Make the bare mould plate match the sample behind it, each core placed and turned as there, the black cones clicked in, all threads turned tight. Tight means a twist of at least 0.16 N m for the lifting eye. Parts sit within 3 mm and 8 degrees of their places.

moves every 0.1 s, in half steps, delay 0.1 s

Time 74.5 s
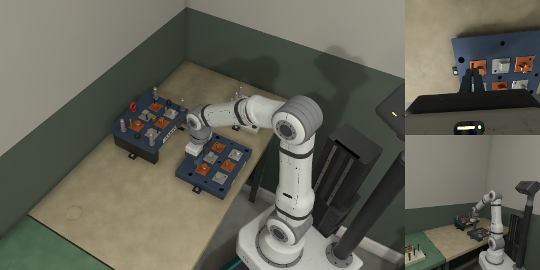C547 R509765457501600499548500588004e566654406

hold
R500510500502500500500
R500518500
R500522500
R500520502
R500518502
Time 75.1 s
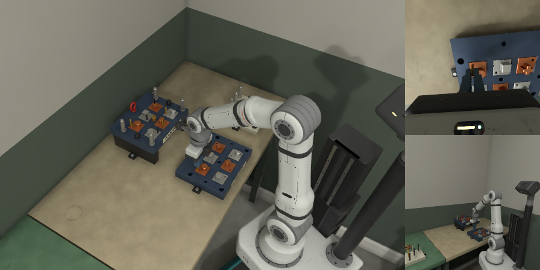C547 R509768457501600500548500588004e565654407

R500512502
R500506500
hold
hold
R500502500500500500513
hold
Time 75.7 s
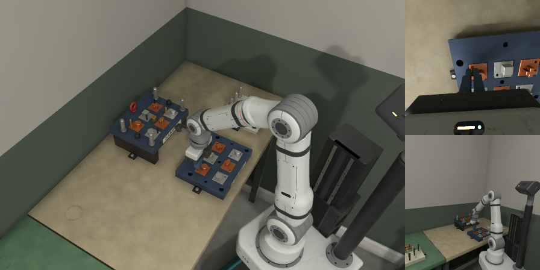C547 R509771457500600500548500588004e563654408

hold
hold
hold
hold
R500494500
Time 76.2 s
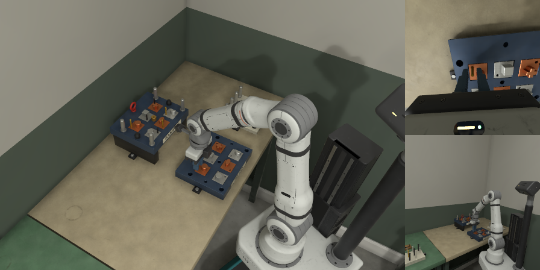C547 R509771457500600500548500588017e563654408

R500486500
R500476500
R500470500
R501470504
R506476510
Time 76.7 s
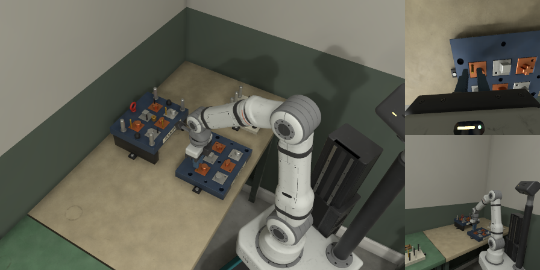C547 R509767457500600500548500588017e565654407

R513484525
R523488544
R533494564
R544496581
R549498595
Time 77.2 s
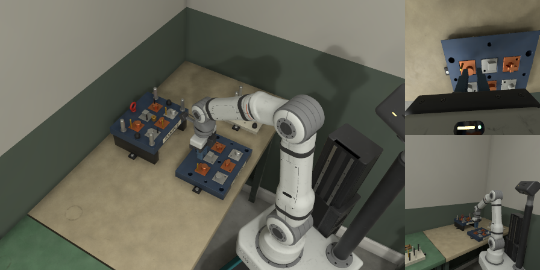C547 R513763465500600500548500588017e567654408

R550500599
R550502599
R550502599
R553502597
R553504597500500498500
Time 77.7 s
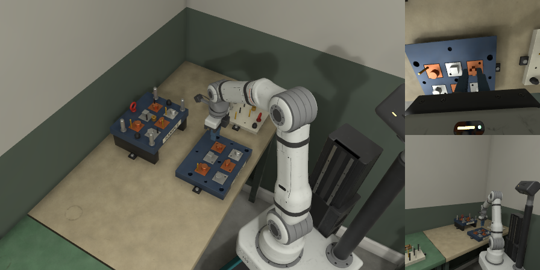C547 R526763489500600499548501588017e565656420

R552504599
R550506599
R550506599
R551508597
R551510597
